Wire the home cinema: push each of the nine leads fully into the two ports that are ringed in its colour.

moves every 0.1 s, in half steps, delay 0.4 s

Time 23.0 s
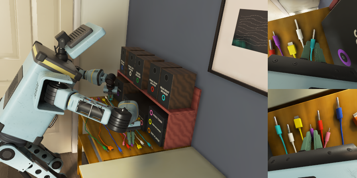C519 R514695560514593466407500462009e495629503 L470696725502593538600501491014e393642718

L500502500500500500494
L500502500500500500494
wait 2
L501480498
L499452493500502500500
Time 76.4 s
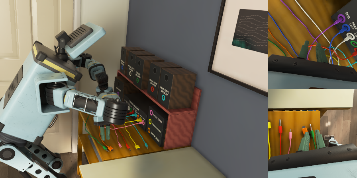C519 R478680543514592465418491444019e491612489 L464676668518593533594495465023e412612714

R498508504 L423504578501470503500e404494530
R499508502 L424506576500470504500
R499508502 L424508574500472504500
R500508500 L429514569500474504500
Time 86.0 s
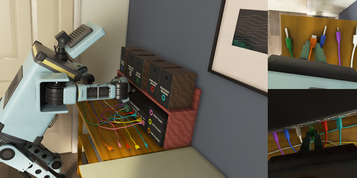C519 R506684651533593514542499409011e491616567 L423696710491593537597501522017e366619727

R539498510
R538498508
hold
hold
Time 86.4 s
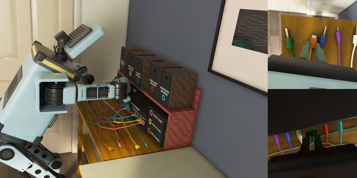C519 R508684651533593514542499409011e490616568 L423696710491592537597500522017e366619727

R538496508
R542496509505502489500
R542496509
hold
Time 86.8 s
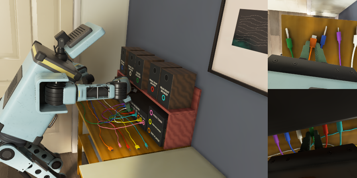C519 R508684652533593515542499409011e490616568 L423696710491593537597500523017e366619727

hold
hold
hold
R516498503502500496500
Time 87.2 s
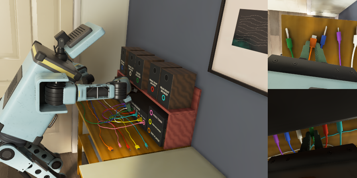C519 R509684653534593515541500409011e490617569 L423696710491593537597501523017e366619727

R502498501500500500511 L504502502
R498500499 L504482502
R494498499 L505458498500504500500
R489480491501502498500 L512432488500510500500
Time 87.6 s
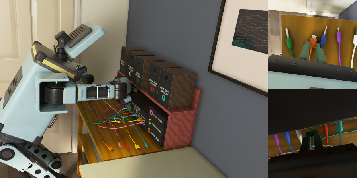C519 R510684653534593515541500409011e490617569 L423696710491593537597501523017e366619727

R485462478501508498500 L521414476500516500500e510470502
R488462453500520500500e517466466 L531408470500520500500
R493472431499530502500 L537408464500524500500
R499484421500536500500 L543416455499528502500
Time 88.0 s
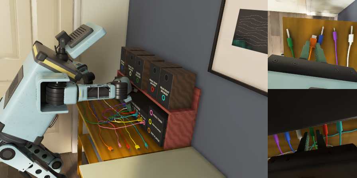C519 R509683653534593515541500409022e490616569 L424689709491593537598501520017e365617727

R501496418500538500500 L551424448501530503500
R504498419499538502500 L560438441502530501500
R504498419499538502500 L568452433500532500500
R504500421500538500500 L573472427498530499500
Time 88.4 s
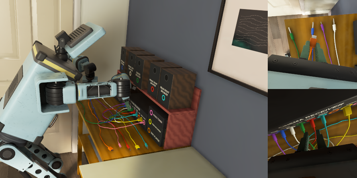C519 R507676641536593509525500403022e493610562 L431670702498593537600500504017e369610727

R504500421500540500500 L576486424498530499500e597480468
R504500421497538501500 L576496424500528500500e595484462
R502502420497538501500 L577498422500528500500e593490457
R502502420500538500500 L575500421500528500500e588496453
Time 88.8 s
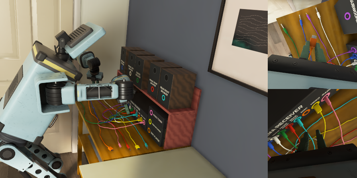C519 R508675623537593499496500400022e497608550 L445657689506593537598501480017e386605725

R502498420500538500500 L577498422499528497500e579494449
R502500420499538502500 L577500422499528497500e574496445
R502502420499538502500 L575502421500528500500e571496441
R502502420500538500500 L575506421500528500500
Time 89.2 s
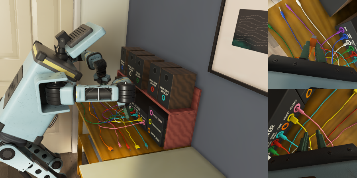C519 R508676606535593488467500406022e499608539 L462656672513593535592502460017e407601716

R502500420498538499500 L576512424498528499500
R501502422498538499500e493496445 L574522425498530499500
R501504422500540500500 L573532427501530498500
R501504422500540500500 L572542429501528498500
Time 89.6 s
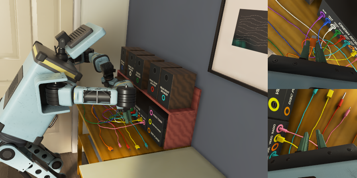C519 R509676588530593478441500419022e500608526 L479656654520593531581502442017e424600704

R501510422499538502500 L569552432498528499500
R501514422499536502500 L565558436498528499500e535534439
R500522428500534500500 L561564444500528500500e531536439
R500530450500524500500 L556568461501528498500e520538454
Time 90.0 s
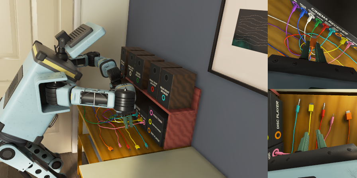C519 R509676571523593470420501440022e499608513 L495662638527593526566502425017e436603690

R500534474500514500500 L547568481499524497500
R501524492 L541552500498516499500
L534532512500508500500
L519512511501504498500
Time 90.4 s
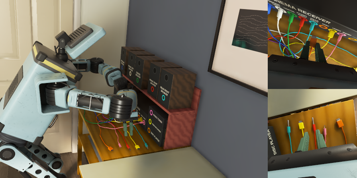C519 R509680555514593465407500463022e495611500 L509675624531593520549502413017e444611676

hold
L499500502500500500500
hold
R500504500 L501500503
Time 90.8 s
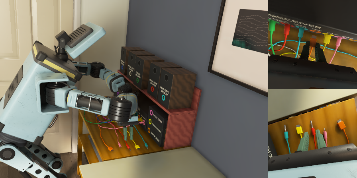C519 R509684553513593465406500466022e494613497 L517684624534593516539501408017e446618670

R500522500 L503500503
R500542500 L506500502
R500544500e503516512 L506500502
R500536500e503510512 L506500502
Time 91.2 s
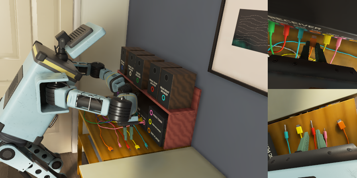C519 R509684553513593465406500466022e494613497 L517684624534593516539501408017e446618670

R500526500500500500500 L507500503
R498520499500500500478 L509500504
R500510500 L515500506
L518500510501500498500
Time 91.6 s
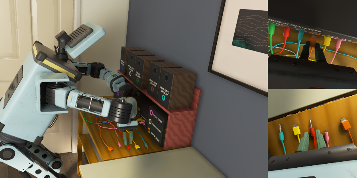C519 R510692553513593465406500466022e495616499 L518684625534593516539501408017e446618670

L521498516502500496500
L524498519502500494500
L524498519503498493500
R502502501 L527498523
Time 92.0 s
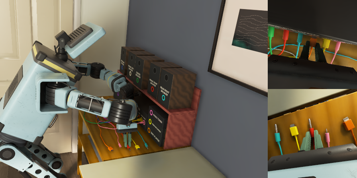C519 R509695553513593465406500466011e495617500 L520684626533593515539501408017e446619669

hold
L527498523
hold
hold
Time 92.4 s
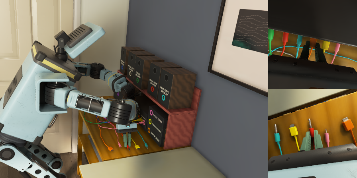C519 R509695553513593465406500466011e495618500 L521684626534593515539501408017e446619669

hold
hold
R506504502
R507504503
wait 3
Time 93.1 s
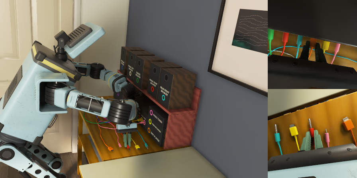C519 R509695553513593465406500466011e495618500 L522684626534593515539501408017e447619668

L512498512502500494500
R504502502 L501500503501500498511e501492503
R504484502500498500500 L498500499500500500500
R503462503500496500500 L496496498
R503444514500486500500 L485480500501498498500
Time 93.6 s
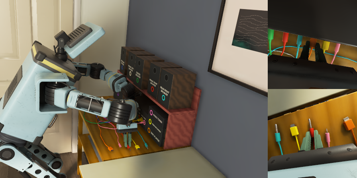C519 R509695553513593464406500466011e495618500 L522684626534593515539501408017e446619669

R504438526500476500500 L472464505501494498500
R509440534500470500500 L449464522500482500500
R511448535500468500500 L428472541500472500500
R508456536500466500500 L418484554500466500500e473478562
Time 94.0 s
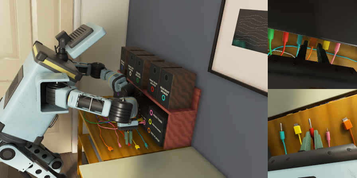C519 R510690554514593465407500464011e495616499 L521684626533593515539501408028e447618669

R508456538500466500500 L417492560502462501500
R508456536500466500500e504474521 L416498564501460503500
R510458537500466500500e503470519 L416500564499460502497
R510458537500466500500 L414500563499462502500
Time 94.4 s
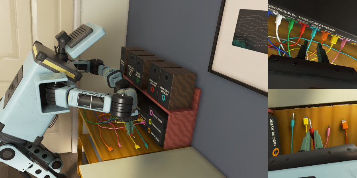C519 R512677561521593469418500443011e496610502 L509677632532593520553500415028e443614678

R508458536500468500500 L415500561500462500500
R508458536500466500500 L417500562502460501500e456498551
R509456539500466500500 L417500562501460503500e452496551
R508458536500466500500 L417500562499462502500e445498552
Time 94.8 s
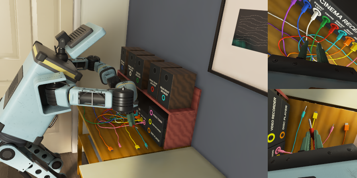C519 R514667570529593476438500422011e497603506 L488676647524593529577500436025e433612695

R508458538500466500500 L415502561499462502500e441502551
R508458538500466500500 L415502561501460503500e440502548
R508458536500468500500 L416502559502460501500e437504545
R508454536500468500500 L416500559500462500500e426502546
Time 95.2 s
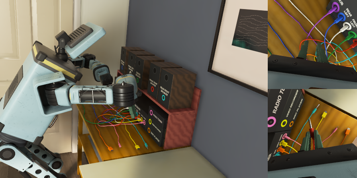C519 R516659577533593483456499410011e497600509 L472676659516593534591500458025e425611704

R508456538500466500500 L416500559500462500500
R508456538501466498500 L417502560501462503500
R508458538500466500500 L418504558501462503500
R508458538500466500500 L416502558500462500500
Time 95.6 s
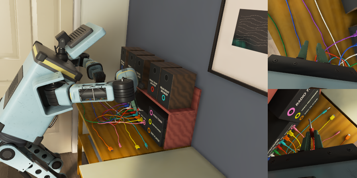C519 R518649585536593492481499402011e497595512 L454676672505593537599500486025e412612714

R508458538500466500500 L416504559500462500500
R509456539500466500500 L416506558500462500500e396496518
R514458539500468500500 L419508557500462500500
R528462541501472498500 L424514554500464500500
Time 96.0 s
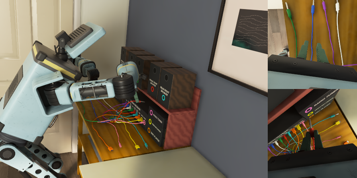C519 R519640594537593501507499400011e497592515 L435676685494593537599501515025e393613723

R539470541501476498500 L428522550501468503500
R540482533500486500500 L453530534501478503500
R537494520500494500500 L477532518500488500500
R522500510 L493522506
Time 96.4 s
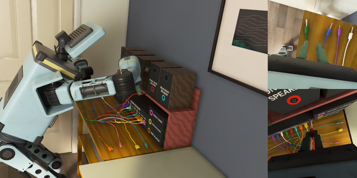C519 R523630604535593511533499406011e496588521 L415678699483593533589500545025e364614727

R508500501
hold
R500500500
L500500500
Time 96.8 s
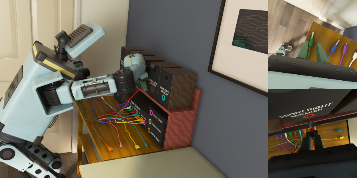C519 R530627609534593514540499408011e497589526 L408684704479593531584501555025e356615727

hold
R498500499
R494498498
R496498498
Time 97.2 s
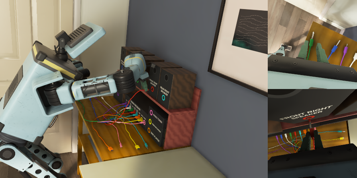C519 R530627609534593514540499408011e497589526 L408684704479593531584501555025e356615727

hold
hold
R502500501 L500524500
R506498501 L498546499500498500500
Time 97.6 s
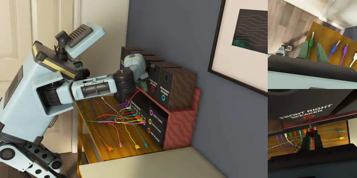C519 R530627609534593514540499408011e497588525 L408684704479593531584501555025e356615727

R509498504 L500546500
R509498504 L502536501500500500500
R515500506 L500528500
R520500509 L500520500500500500475
R522502510 L500510500
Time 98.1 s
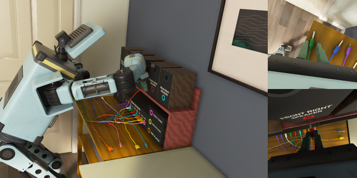C519 R530627609534593514540499408011e497588526 L408689703479593531583501555025e357617727

R525500508
R525502508501500498500
R525502508502502496500
R527502507502502494500
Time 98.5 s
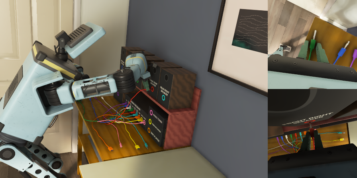C519 R533627610534593514540499408011e497589529 L408695703478593531583501555013e359619727

R527502507502500494500
R530502506503500493500 L502504501
R532504507504502491500
R532504507
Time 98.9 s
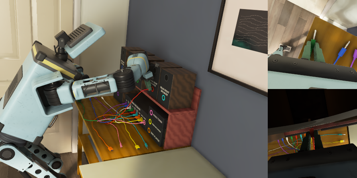C519 R537627612534593514540499408011e497589531 L408695703478593531583501555011e359619727

hold
hold
R533504504
hold
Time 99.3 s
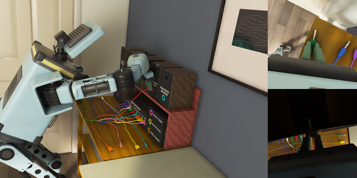C519 R538627612534593514540499408011e497590532 L407695703479593531583500555011e359619727

hold
hold
R515502500502500494500 L507480499499502502500
R500500500501500498511 L513456495499506502500
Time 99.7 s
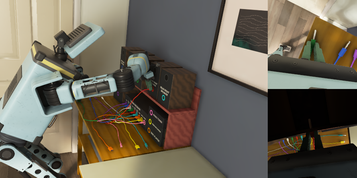C519 R538627612534593514540500408011e497590532 L407695703479593531583500555011e359619727

R498500499500500500500 L534440482500516500500e522478505
R494498498e498490499 L551434468500528500500
R488480493 L561438459500536500500
R486464483501504498500 L567448457500538500500
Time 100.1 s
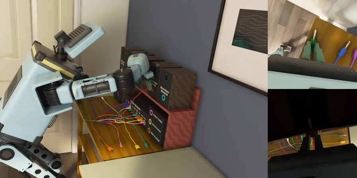C519 R538627612534593514540500408011e497590532 L408694703479593531584501555011e359619727

R485466454500514500500 L569454456500538500500
R489472425500524500500 L570454454500538500500
R486492411500530500500 L570452454500538500500
R482514411500534500503 L570454454500538500500
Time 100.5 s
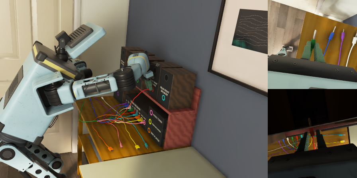C519 R536624611534593514540500408022e496587530 L420679696486593535594501535011e373613727

R471536422500536500500 L570454454500540500500
R459550434500536500500 L569454456500540500500e566468474
R450562439499536502500 L569454456500538500500e559466475
R446568444499536502500 L568454453500538500500e558470473
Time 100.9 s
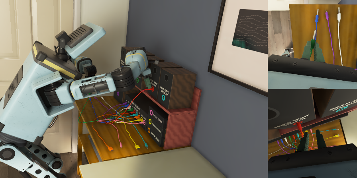C519 R533619598536593509525500403022e495585519 L433670687495593537599501510011e386610725

R445568446499536502500 L568454453498538499500e553472468
R443568445500536500500 L568454453498538499500
R442568447500536500500 L570454454500538500500
R443568445499536502500e494522473 L570454454500540500500
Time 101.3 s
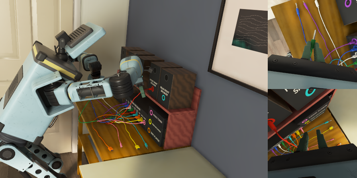C519 R525630582537593499498500400025e494589506 L449660677506593537598501480011e400604720

R445568446499536502500 L568454453501538498500
R444568448502536501503 L566454452499538497500
R444566448502536501500 L566454452500538500500
R443568445499538502500 L569452451500540500500e537476459
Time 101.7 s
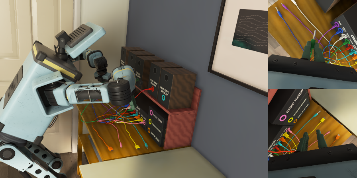C519 R511646569536593488468500405025e492595497 L466648666517593532586502450011e414597711

R443568445499538502500 L573454453500540500500e535478459
R444568448500536500500 L573454457501538498500e533480458
R450566454500530500500 L578460466499534497500e533488458
R458564462499524502500 L581466478498528499500e531490459
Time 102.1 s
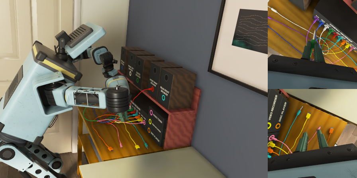C519 R500659558532593480446500416028e491600492 L479640657525593527571501429011e421594705

R475556478499516502500 L567482496500518500500
R489544491500508500500 L548492510
R494524498 L526498511
hold
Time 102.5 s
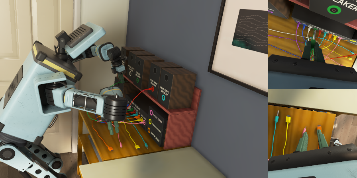C519 R488674547526593472426500432028e490608488 L496630647532593518548501412011e429590695

L500500500
R502500501
R502500501
hold
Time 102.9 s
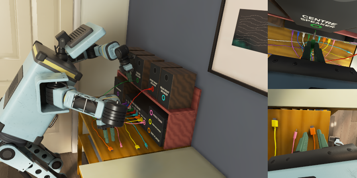C519 R485684544523593470421500438028e489614487 L507627648533593516541501409011e432589690

hold
R502498501
hold
hold
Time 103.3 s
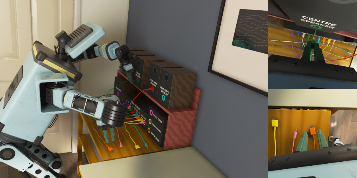C519 R485684544523593470421500438028e489614487 L507627648533593516541501409011e432589690

hold
L505500504
L508500506
L510500507
L511498505
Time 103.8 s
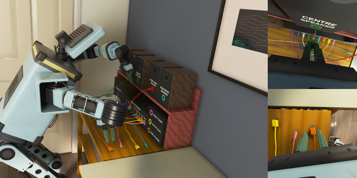C519 R485684544523593470421500438028e489614487 L507627648533593516541501409011e432589690

L517500507
L522500510
L524500510
L526500511
